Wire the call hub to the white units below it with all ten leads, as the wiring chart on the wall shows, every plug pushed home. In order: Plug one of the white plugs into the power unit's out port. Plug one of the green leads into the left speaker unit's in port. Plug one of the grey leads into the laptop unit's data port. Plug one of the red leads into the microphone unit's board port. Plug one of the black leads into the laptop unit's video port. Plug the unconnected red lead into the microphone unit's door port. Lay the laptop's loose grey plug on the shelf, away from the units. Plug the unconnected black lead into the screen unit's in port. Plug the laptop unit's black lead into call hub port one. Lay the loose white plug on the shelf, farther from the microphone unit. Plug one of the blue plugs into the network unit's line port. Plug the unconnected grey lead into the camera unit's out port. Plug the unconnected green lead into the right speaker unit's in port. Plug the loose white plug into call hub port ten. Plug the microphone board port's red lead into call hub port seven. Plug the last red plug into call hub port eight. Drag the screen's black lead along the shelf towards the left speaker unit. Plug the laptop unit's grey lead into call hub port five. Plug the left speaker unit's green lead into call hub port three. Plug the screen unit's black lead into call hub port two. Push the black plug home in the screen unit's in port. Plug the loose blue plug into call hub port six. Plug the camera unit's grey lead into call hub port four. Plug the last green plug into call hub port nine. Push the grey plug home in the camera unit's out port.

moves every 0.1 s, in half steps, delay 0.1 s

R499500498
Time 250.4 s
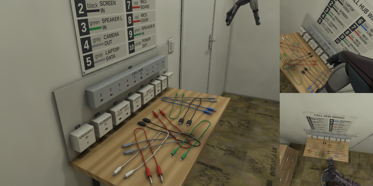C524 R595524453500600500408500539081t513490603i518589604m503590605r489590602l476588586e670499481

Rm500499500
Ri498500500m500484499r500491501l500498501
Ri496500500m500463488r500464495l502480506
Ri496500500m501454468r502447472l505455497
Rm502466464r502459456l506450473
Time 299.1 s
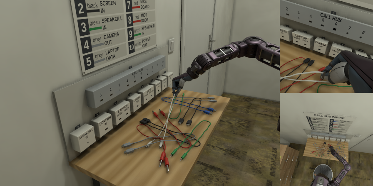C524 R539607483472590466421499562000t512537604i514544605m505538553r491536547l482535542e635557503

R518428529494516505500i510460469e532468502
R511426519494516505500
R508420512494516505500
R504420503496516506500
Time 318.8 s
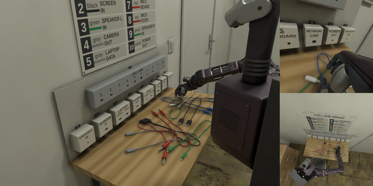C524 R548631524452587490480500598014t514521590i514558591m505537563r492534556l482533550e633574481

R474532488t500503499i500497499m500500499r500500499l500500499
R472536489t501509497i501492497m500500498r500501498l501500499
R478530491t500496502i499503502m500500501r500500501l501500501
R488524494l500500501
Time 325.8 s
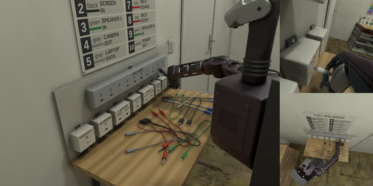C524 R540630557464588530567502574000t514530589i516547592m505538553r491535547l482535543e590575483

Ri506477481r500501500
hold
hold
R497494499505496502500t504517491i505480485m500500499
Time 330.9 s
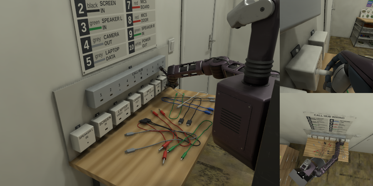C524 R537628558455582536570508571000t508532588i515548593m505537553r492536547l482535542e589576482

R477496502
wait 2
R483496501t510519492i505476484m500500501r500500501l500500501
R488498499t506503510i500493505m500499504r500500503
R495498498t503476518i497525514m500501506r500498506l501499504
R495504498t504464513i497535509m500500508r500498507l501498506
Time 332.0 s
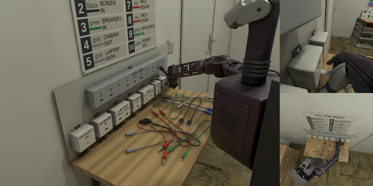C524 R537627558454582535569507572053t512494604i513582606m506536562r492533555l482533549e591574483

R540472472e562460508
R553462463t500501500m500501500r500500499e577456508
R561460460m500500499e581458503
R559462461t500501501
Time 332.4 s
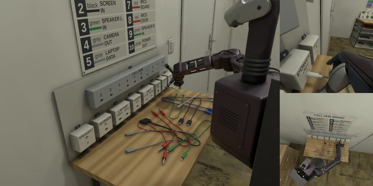C524 R544623554454581535569507572055t513492604i513582606m505537563r492534557l482533550e602568484

R547468469
R534476477
R517486485
hold
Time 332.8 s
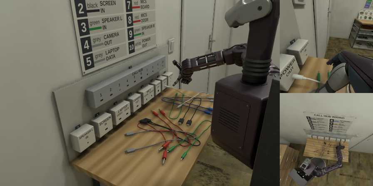C524 R555617547454581535569507572054t513493604i513582606m505537562r492534556l482533550e615562484

hold
hold
R499500498497498499500
R496510495490492494500
R488526493480484490500e483500501
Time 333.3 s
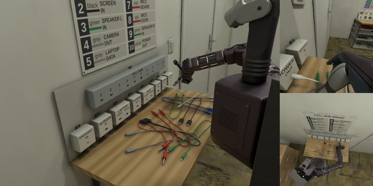C524 R555617547454582534568508573054t513493604i513582606m505537562r492534556l482533550e616562484

R480534490472474489500e472496502
R475530490473472491500e474500501
R480518492480476494500e480500501
R488506494e491500500
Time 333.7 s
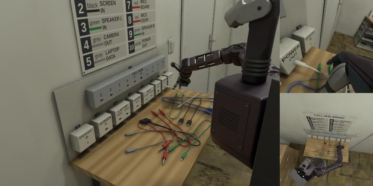C524 R552623545456589514558516580054t513493604i513582606m505537562r492534556l482533550e612562484

Re498502501
R498498496
hold
hold
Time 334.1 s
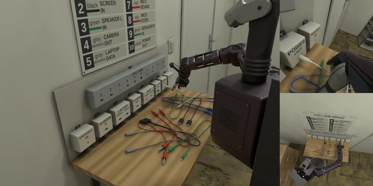C524 R550624544456590507553519582054t513493604i513582606m505537562r492534556l482533550e611562484

R491510500
R482520504
R477526509
R477526509
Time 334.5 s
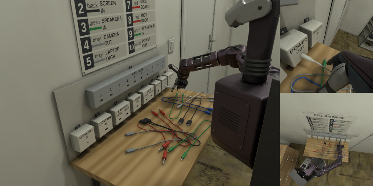C524 R548627545456590507553519582054t513493604i513582606m505537562r492534556l482533550e609564484

R481528507
R485530505
R486532504
R492532502
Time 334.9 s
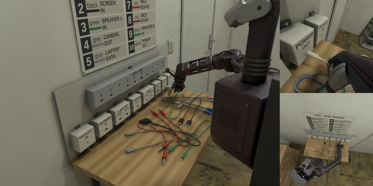C524 R545633547456590507553519582054t513493604i513582606m505537562r492534556l482533550e603568485

R505526496
R519516489
R529504486m501500500e531488501
R533500485500498500500
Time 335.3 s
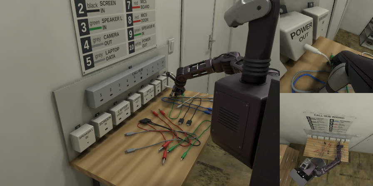C524 R546638546456590508553519582054t513493604i513582606m505536562r492534556l482533550e603572485

R534498484
R534498484
R535498485
R533498486
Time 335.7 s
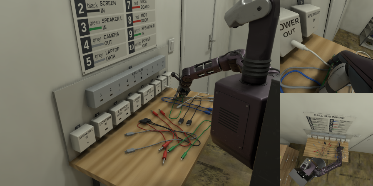C524 R553638544456590507553519583054t513493604i513582606m506537562r492534556l482533550e611569485

R533498486
R532498487m499500500
R521498492
hold
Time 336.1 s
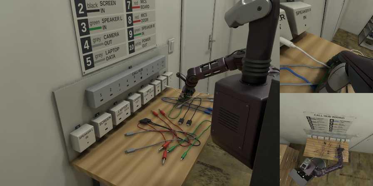C524 R559638542456590507553519583054t513493604i513583606m505536562r492534556l482533550e618568484

hold
R498500496
hold
hold
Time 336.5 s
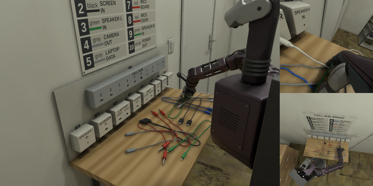C524 R560638542456590507553519583054t513493604i513583606m505536562r492534556l482533550e619568484

hold
hold
R487488506
R476472514500502500500
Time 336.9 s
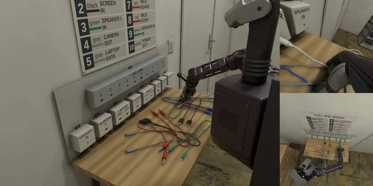C524 R560638541456590507553519583054t513493604i513583606m505536562r492534556l482533550e619568484

R467448518e468480502
R467430518e471468499
R477414511e485462496
R489412505e497458493
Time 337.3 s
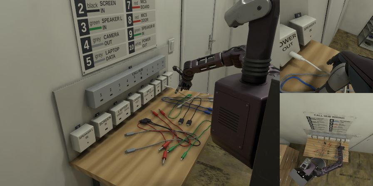C524 R554627546456590507553519582054t513493604i513583606m505536562r492534556l482533550e614564484

R496422500
R497444499
R496468497
hold
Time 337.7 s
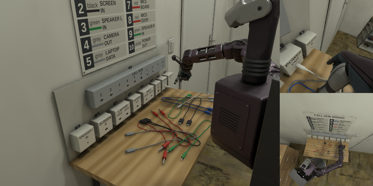C524 R553613546456590507553519582054t513493604i513583606m505536562r492534556l482533550e614557483

hold
R499500498
hold
R503494496t500506499i500495497
R506488493t500511494i500490490
R511482490t500512488i500490488
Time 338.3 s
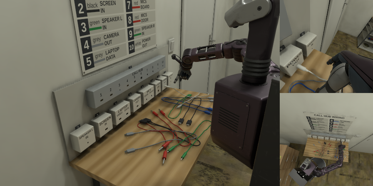C524 R553612546456590507553519582052t513495605i513582606m505536562r492534556l482533550e614557483

R512480488t500510487i500491488
R509482491t500510491i500490494
R504490494t500511497i501490498
Ri501495500
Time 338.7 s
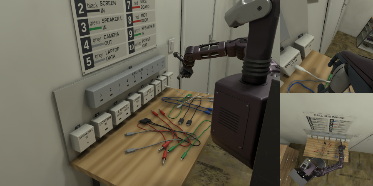C524 R556609545456590507553519582028t513510592i513566592m505536562r492534556l482533550e617555482

Rt501503500i501495500
hold
hold
Rt500502500
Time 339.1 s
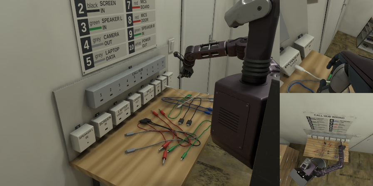C524 R556609544456590507553519582018t514517591i514559592m505536562r492534556l482533550e617555482

hold
Rt500502500 B495503500
Rt500503499i500495499r500500499 B486509500
Rt500502500i499500500 B475517501
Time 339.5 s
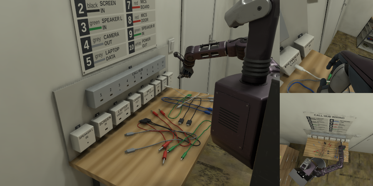C524 R556610544456590507553520582015t514520591i514558591m505536562r492534556l482533550e617555481

Rt500501500i500501500 B465524501
B456530501
B449534501
B445536501
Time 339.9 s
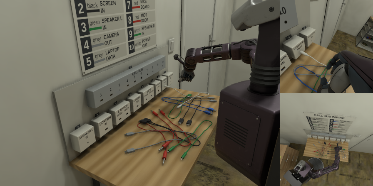C524 R553609525456590507553519583013t514521591i514558591m505536562r492534555l482533550e615554466

B443537501
B445537501
B447536501
B452532501
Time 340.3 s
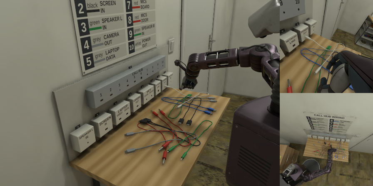C524 R549609498456590507553519583013t514521591i514558591m505536562r492534555l482533550e611555439

B459527501
B469520501
B480513500
B491506500
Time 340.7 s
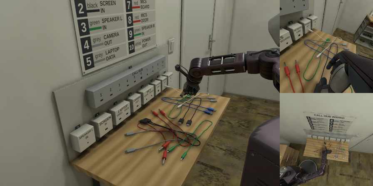C524 R547608478456590507553519583013t514521591i514558591m505536562r492534555l482533550e609555418

hold
hold
hold
hold
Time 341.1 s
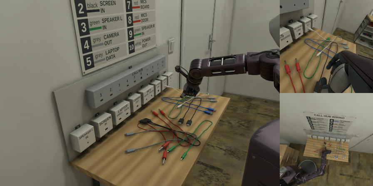C524 R547609478456590507553519583013t514521591i514558591m505536562r492534555l482533550e609555416

hold
hold
hold
hold
R499498498502498499500
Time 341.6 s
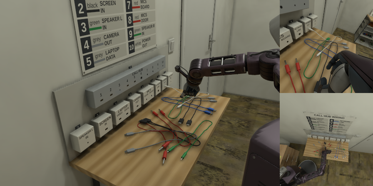C524 R547609478456590507553519583013t514521591i514558591m505536562r492534555l482533550e608555416

R499498498503494496500
R498498501507486492500
R498498505512478488500
R499496507518468482500
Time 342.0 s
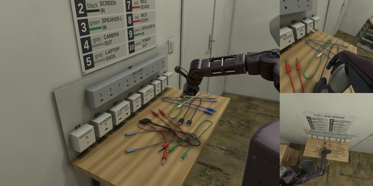C524 R547609478458591507549516585013t514521591i514558591m505536562r492534555l482533550e609555416

R497496508522460476500e511506499
R496494511526452472500
R494494512530446466500e512510501
R494492512534438460500e514512502
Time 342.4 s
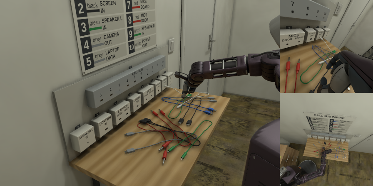C524 R547608481473595512521494598013t514521591i514558591m505536562r492534555l482533550e610556416

R494492510539432452500e516512501
R492490511545428445500e517510499
R488488508551424440500e518514500
R485484505557422433500e520514499
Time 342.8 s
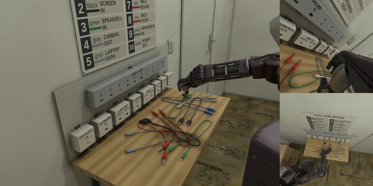C524 R546607484497595532467468589013t514521591i514558591m505536562r492534555l482533550e613557416

R483480501564420425500e520514499
R478478495570418420500e523516498
R474476488576418417500e523516498
R469476482584418416500e525516497
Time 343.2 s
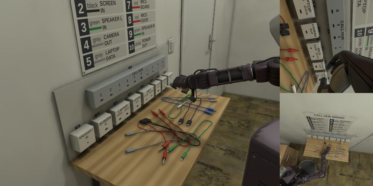C524 R543602486511567574412473538013t514521591i514558591m505536562r492534555l482533550e616560416

R465474472591418412500e522512496
R461474459600420412500e522512496
R458478445605420414500e522514496
R459484433609422417500e522514496
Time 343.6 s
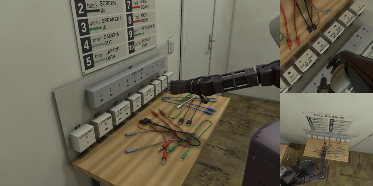C524 R536596482488515598403520486013t514521591i514558591m505536562r492534555l482533550e620563415

R459492422615424421500e522518496
R462500410621424425500e526518494
R468510400622424431500e522514494
R478520398620426436500e522514494
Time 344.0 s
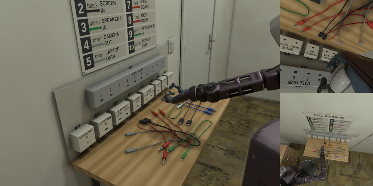C524 R525593463427464559450586490013t514521591i514558591m505536562r492534555l482533550e625565414

R488532395621426442500
R498542397619426448500
R507552404615426452500
R517554414608430457500
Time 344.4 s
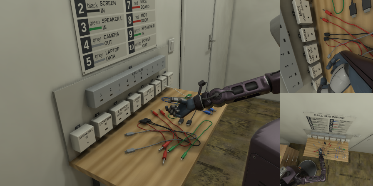C524 R523601441403481486477584548013t514521591i514558591m505536562r492534555l482533550e629568413

R525558422604430462500
R531558434596434465500e521512492
R535558448589438469500e513510494
R536554459580440473500
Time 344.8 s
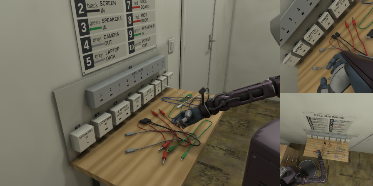C524 R528613426418526449465549580013t514521591i514558591m505536562r492534555l482533550e633570412

R536550468572444475500
R534542477565452478500
R530536484557458480500
R525530488547464482500
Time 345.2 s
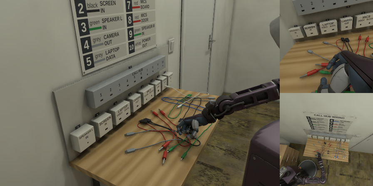C524 R536625420448567447440515578013t514521591i514558591m505536562r492534555l482533550e635571411

R521524492538470486500e505506497
R516518497528478489500e505510497
R513512498519484493500
R505506497511492495500
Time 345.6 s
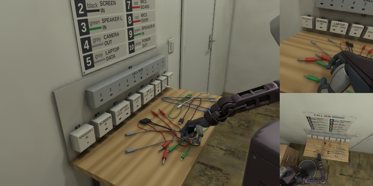C524 R542631419466585459425501566013t514521591i514558591m505536562r492534555l482533550e636572410

R501500497504496498500
hold
hold
R489510490500494500500t500502500i500498500
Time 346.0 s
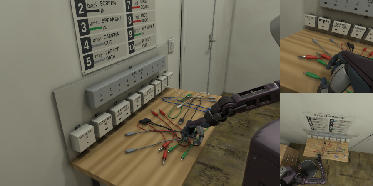C524 R543632419469587461422500562013t514521591i514558591m505536562r492534555l482533550e637572410

R479522483500488500500t500503499i500497499
R470532479500484500500t501511496i502490496m500500498r500500498l500500498
R470536479500484500500t500503499i500496499m501500500r499500500l501500500
R479532483500488500500t501509497i501492497m500500498r500500499l500500499
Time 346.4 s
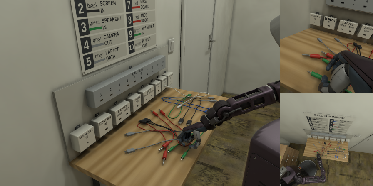C524 R539636416473587459417500556004t515528589i516551589m505536561r492534554l482533549e632574412

R488528488500492500500t500495502i499504502m500500501r500500501l500500501
R494522492t500495502r500500501
R496518495
R498514496t499495502
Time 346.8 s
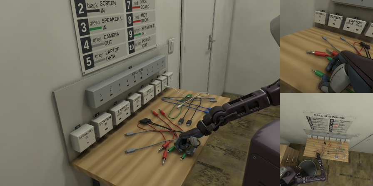C524 R536642414475587458414500551006t515526589i515554591m505536562r492534555l482533550e628577414

Rt500498501
hold
hold
Rt500505500i501496501
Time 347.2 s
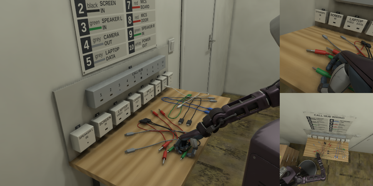C524 R536643414475587458414500552010t515524591i515555591m505536562r491534555l482533550e628578414

R499500498i500496501
Ri500495500
Ri500495500
Ri501495500
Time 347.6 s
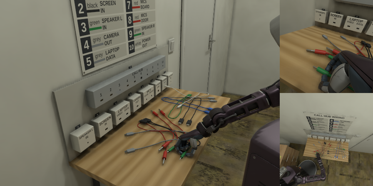C524 R536643414475587458414500552003t515528591i515550592m505536562r491534555l482533550e628578414

Rt500502498i501495498
Rt501513492i503486491m500500498r500501498l500500498
Rt503522486i505480484m500500497r500500497l501500498
R500488500t502518490i504483488
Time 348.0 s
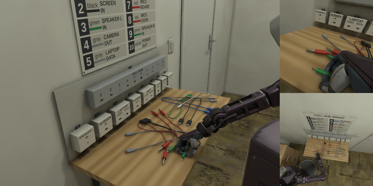C524 R536643414475587458414500552000t515529590i516547591m505536561r491534554l482533549e628578414

R504468503t502513493i503487492m500500497r500500498l501501498
R506440508t501511495i502489494r500500498
R509418514500498500500m500500497r500500498l500500498
R509412514r500500498l500500498e522462490
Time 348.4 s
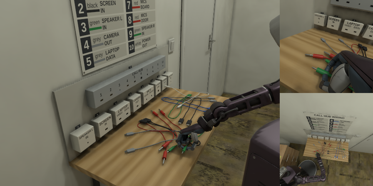C524 R537637416474587458414500552000t515529590i516547591m505536557r492534552l482534547e630575413

R508426512t502512493i502488492m500500497r500500498
R503450507t502511494i501488493r500500498l500500498
R502476504i502489493r500501498l500501498
R500494500502500499500m500501499
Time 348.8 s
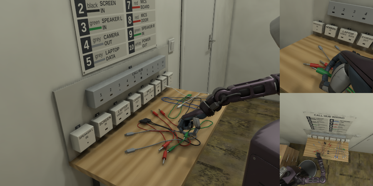C524 R539622418475587457414500551000t515529590i516547592m505536554r492534549l482534544e633569411

Rr500501499
hold
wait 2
R498500496m500501499r500501499
R495500494
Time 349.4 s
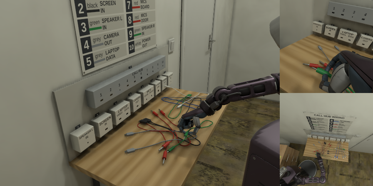C524 R539622419475587458414500551000t515529590i515547592m505537553r492535548l482535543e634569411

R490500487501502497500
R487498482501504497500
R483498477502506495500
R481498474502506495500
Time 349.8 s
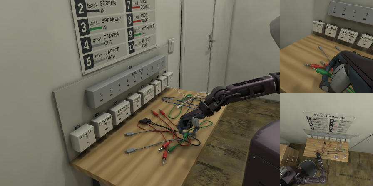C524 R537622417475588459415501552001t515529590i515547592m505538552r492536547l482535543e632568412

R477498471502508495500e475478508
R478500468501510493500e470474507
R477500465503512492500e466468507
R476500463503514492500e461470507
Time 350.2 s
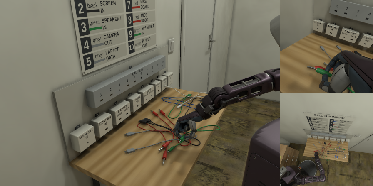C524 R534622412477589461418503557001t515529590i515547592m505538552r492536547l482535543e627563413

R475500461502516490500e452470507
R473502457501520488500e444464507
R474504455503526488500e431458504
R473504453503532488500e418452499
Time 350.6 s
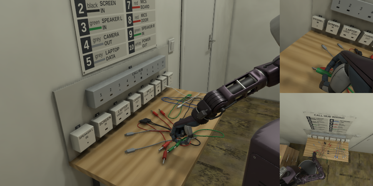C524 R529622404479591465425508565001t515529590i515547592m505538552r492536547l482535543e618557415

R475506452500538487500e405442492
R478508453499542485500e390436479
R481510456499548483500t500511494l500501500e383432467
R486514460496554482500e378436454
